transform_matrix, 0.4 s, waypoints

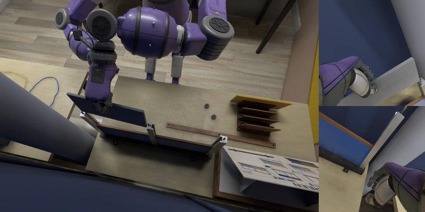R 441 -212 862, 0 0 -100, 98 -19 0, 19, tips 15 30 124, 24 64 125, 7 64 125, -9 40 66. L 576 -48 1174, 11 0 -99, -99 -2 -11, 5, tips 15 -36 125, 23 -55 125, 7 -57 125, -9 -38 59. Base. Camera 762 183 1657, -40 -13 -91, -22 97 -4
right matrix: 0.188 0.982 -0.003 0.441 0.982 -0.188 -0.003 -0.212 -0.003 -0.003 -1.000 0.862; gripper: 0.019; thumb: 0.015 0.030 0.124; index: 0.024 0.064 0.125; middle: 0.007 0.064 0.125; ring: -0.009 0.040 0.066
left matrix: 0.019 -0.994 0.110 0.576 -1.000 -0.019 0.003 -0.048 -0.001 -0.110 -0.994 1.174; gripper: 0.005; thumb: 0.015 -0.036 0.125; index: 0.023 -0.055 0.125; middle: 0.007 -0.057 0.125; ring: -0.009 -0.038 0.059
base: 0.000 0.000 0.000

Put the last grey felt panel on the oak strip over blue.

right matrix: 0.188 0.982 -0.003 0.441 0.982 -0.188 -0.003 -0.212 -0.003 -0.003 -1.000 0.863
left matrix: 0.084 -0.995 0.050 0.579 -0.996 -0.083 0.011 -0.050 -0.007 -0.051 -0.999 1.084; gripper: 0.000; thumb: 0.016 -0.042 0.122; index: 0.023 -0.053 0.124; middle: 0.006 -0.054 0.124
